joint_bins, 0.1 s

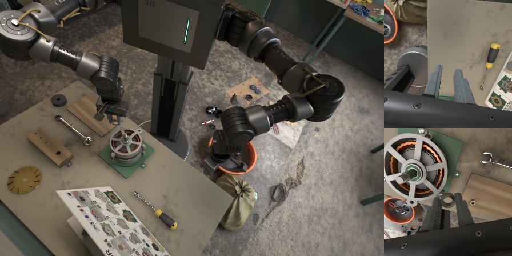R joints 89 13 -113 122 -71 -12 7, 378 -108 169, 0 0 -100, 18 -98 0, 25. L joints 101 45 -116 111 -70 1 37, 480 321 232, 0 -1 -100, 88 -48 1, 22. Torso joints 886. Base. Camera 858 215 973, -58 -1 -81, -27 95 18

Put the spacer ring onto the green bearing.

137 120 126 119 134 139 127 1 128 128 128 128 128 128 128 51 129 128 128 128
